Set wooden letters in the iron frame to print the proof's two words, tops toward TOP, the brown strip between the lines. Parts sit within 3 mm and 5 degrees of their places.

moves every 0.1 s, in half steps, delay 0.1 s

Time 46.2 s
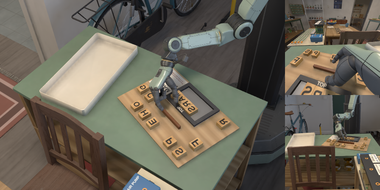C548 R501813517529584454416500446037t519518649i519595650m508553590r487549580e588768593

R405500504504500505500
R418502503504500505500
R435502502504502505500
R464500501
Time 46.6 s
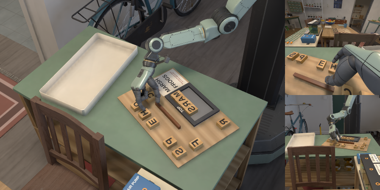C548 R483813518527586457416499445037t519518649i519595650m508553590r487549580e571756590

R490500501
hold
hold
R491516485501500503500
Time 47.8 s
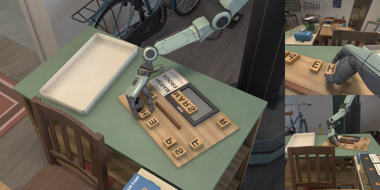C548 R478822514525587457416498446029t520523649i520589650m508553590r487549580e564748585

R503502499t500509498i501491498m500499496r500500496
hold
Rt500511498i501489498m500500496r500500496
R500496500m500500496r500500497
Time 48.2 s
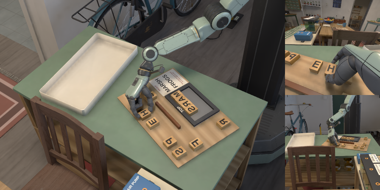C548 R479822514525587457416498446027t520524649i520588650m508552585r487549575e564748585

R500474500m500500496r500500497
R503450499m500500496r500501497
R523452498
R545466495m500500496r500501497
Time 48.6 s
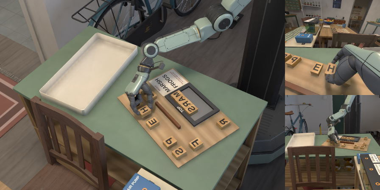C548 R480814513525587458415498447027t519524649i519588650m508552580r487550571e569753587

R555476494
R569484491m500501497r500501497
R586494490
R596500489
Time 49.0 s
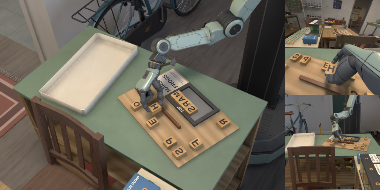C548 R496810512524587458415498447028t519524649i519588650m508553576r487551568e585765589

R599500489
R599502489
R599502489
R598504490
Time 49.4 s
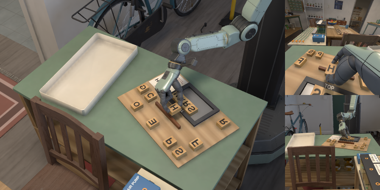C548 R518810510524587458415498447028t519524649i519588650m508553576r487551568e603774594

R598506490
R584512491498500499500
R564518493
R538516496
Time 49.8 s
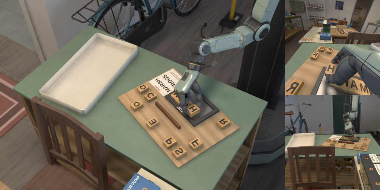C548 R536813508524587457415497447028t519524649i519588650m508553576r487551568e617778599

hold
hold
hold
hold
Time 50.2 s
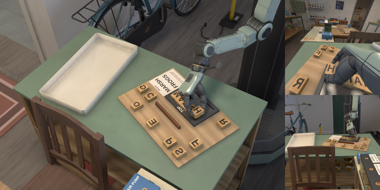C548 R538814508524587457415497447028t519524649i519588650m508553576r487551568e618778599

R500512500499500497500
R500522500500502496500
R498518503
R497510505
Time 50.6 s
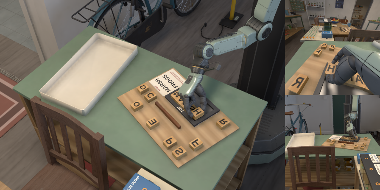C548 R537817508526586457415499448028t519524649i519588650m508553576r487551568e618778599

R497508505
R499508502
R500510500
R500512500
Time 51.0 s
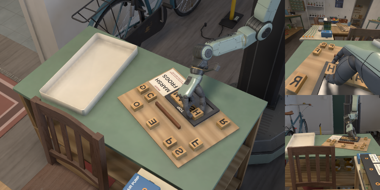C548 R537819509526586457415499448028t519524649i519588650m508553576r487551568e618778600

R500508500
Rt501508499i501492499r500501500
R502500501t500503500i500497500r500501500
Rt500499500i500501500r500499500
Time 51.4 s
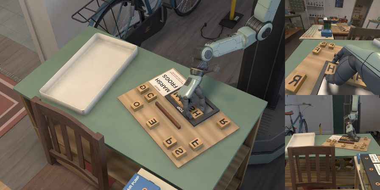C548 R537820509526586457415499448028t519524649i519589650m508553576r487552568e618778600

R500500500r500499500
Rt500499500i500501500
hold
Rt500497500i500503500
hold
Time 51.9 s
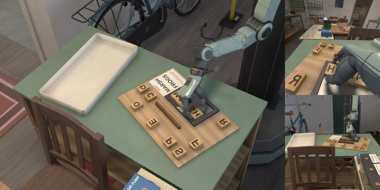C548 R537820509526586457415499448031t519522649i519590650m508553576r487551568e618778600

Rm500499503r500499502
Rm500499507r500499506
Rm500500507r500499506
Rm500500507r500499507
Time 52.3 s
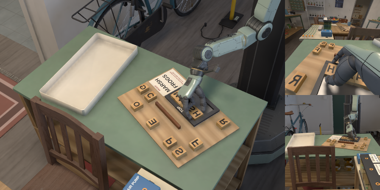C548 R537820509526586457415499448034t519520649i519593650m508552581r487549572e618778600

Rm499500506r500499506
Rm499500505
Rr500500502
R500498500r500500501
